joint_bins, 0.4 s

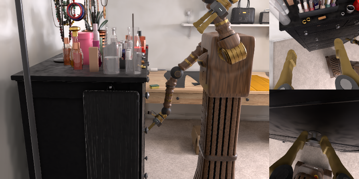R joints 55 -4 -1 47 -22 42 37, 494 -139 90, 69 32 -66, 0 -90 -43, 33. L joints 154 -11 -99 110 66 -100 83, 276 480 872, 68 -10 -73, -1 -99 13, 100. Torso joints 577. Camera 485 1637 926, 5 -96 -28, -100 -6 0

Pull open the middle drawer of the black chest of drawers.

128 128 128 127 126 128 130 0 128 128 128 128 128 128 128 255 128
